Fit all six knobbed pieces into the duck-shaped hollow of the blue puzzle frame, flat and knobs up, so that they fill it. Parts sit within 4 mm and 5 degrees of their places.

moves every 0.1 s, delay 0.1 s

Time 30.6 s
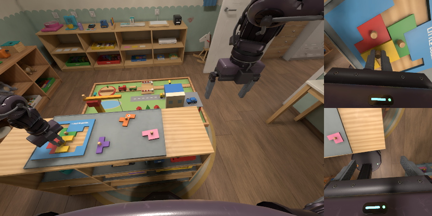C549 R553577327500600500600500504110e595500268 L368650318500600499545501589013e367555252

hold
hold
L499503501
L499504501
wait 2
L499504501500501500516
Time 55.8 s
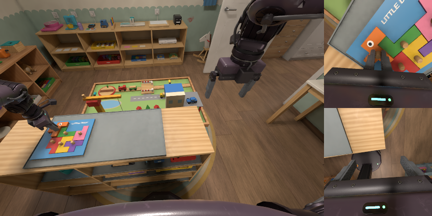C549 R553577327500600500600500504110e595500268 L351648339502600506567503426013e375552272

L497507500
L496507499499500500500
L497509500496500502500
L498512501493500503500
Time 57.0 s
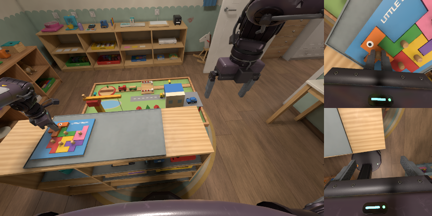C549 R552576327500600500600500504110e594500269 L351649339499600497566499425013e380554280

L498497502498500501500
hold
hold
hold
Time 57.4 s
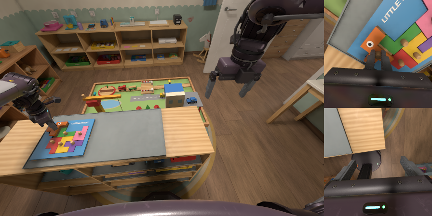C549 R553576327500600500600500504110e595500268 L351647339496600492566497425013e383553283

hold
L498502503
L498502503
hold
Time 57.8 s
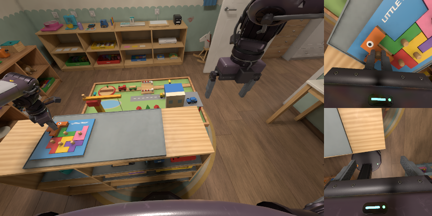C549 R553576327500600500600500504110e595500268 L351647339496600492566497425013e383553283

hold
hold
L498506500501500499500
L498509499503500499500
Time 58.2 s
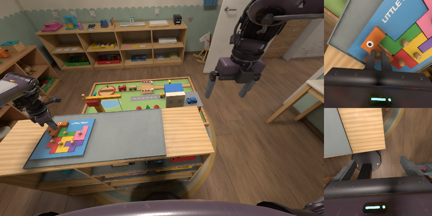C549 R553576327500600500600500504110e595500268 L351647339496600493566497425013e383553283

L499507500501500500500
L501504501498500500500
L501505502
L499506503
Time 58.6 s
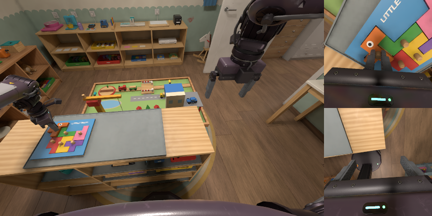C549 R553576327500600500600500504110e595500268 L351649339497600493566497425013e382554282

L498505503
L498504503
L497506502504500498500
L497509501507500497500
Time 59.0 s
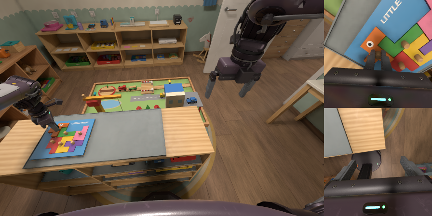C549 R553576327500600500600500504110e595500268 L351650339497600493565497424013e383555283

L497507501505500498500
L498504502502500499500
hold
hold
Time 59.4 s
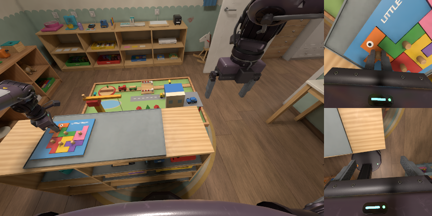C549 R553576327500600500600500504110e595500268 L351651339500600500565500424013e379554278

L498503502500500500516
hold
hold
hold
hold
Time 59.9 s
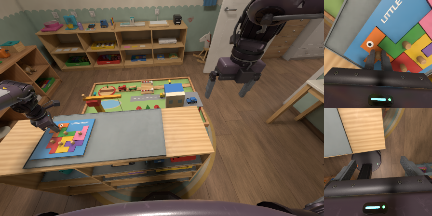C549 R553576327500600500600500504110e595500268 L351651339500600500565500424022e378554278

hold
L499503501
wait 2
L498493502
L499481502
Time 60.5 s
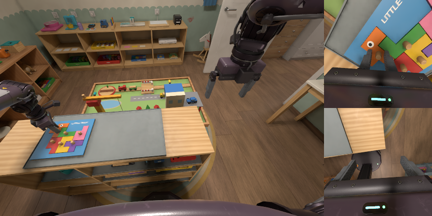C549 R553576327500600500600500504110e595500268 L351651339500600500565500424029e378554277

L504471502
L511467499500500500540
L523469497500500500540
L535474495499500500540
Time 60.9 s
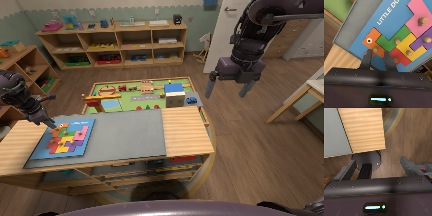C549 R553576327500600500600500504110e595500268 L355637338499600501565501424029e376548273

L542482494499500500540
L542490494500500500540
L533497495500500499540
L522500496499500499540
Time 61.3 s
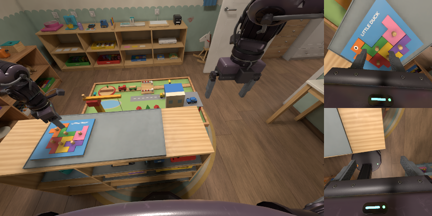C549 R553576327500600500600500504110e595500268 L373629335499600501565501424062e372545265

L510501499499500499540
L502502501500500499540
hold
hold
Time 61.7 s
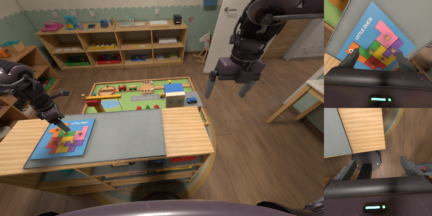C549 R553576327500600500600500504110e595500268 L378629334500600500565501424099e372545264

hold
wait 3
L499501501
hold
hold
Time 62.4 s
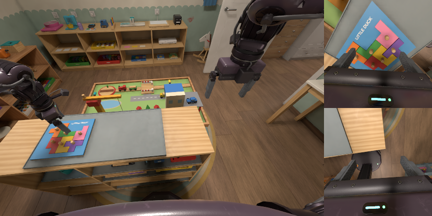C549 R553576327500600500600500504110e595500268 L378629334500600500565500424109e371545264

L499502501
hold
L499502501
hold
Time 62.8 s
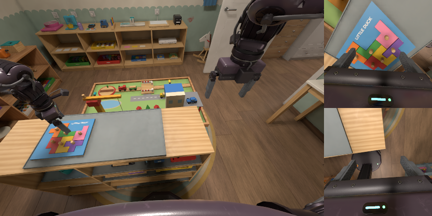C549 R553576327500600500600500504110e595500268 L378629334500600500565501424109e371545264

hold
hold
hold
hold
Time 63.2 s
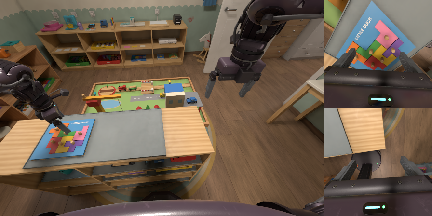C549 R553576327500600500600500504110e595500268 L378629334500600500565500424109e371545264

done
